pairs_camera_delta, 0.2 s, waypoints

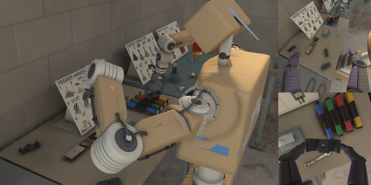R 81 0 1736, -20 77 60, 79 -23 56, 86, tips 0 -55 146, 0 48 147. L -114 22 1096, 4 24 97, 100 4 -5, 126, tips 0 75 146, 0 -74 147. Base. Camera 894, 4 -90 -43

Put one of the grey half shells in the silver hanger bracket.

R: position x=-42 y=+4 z=-37 rotation rx=+0.5 ry=-7.9 rz=-3.1 grip=-14 thumb thumb_x=+0 thumb_y=+19 thumb_z=+0 index index_x=+0 index_y=-27 index_z=-3 | L: position x=+0 y=+0 z=+0 rotation rx=+0.0 ry=+0.0 rz=+0.1 | base forward=+0 left=+0 turn_left=+0.0
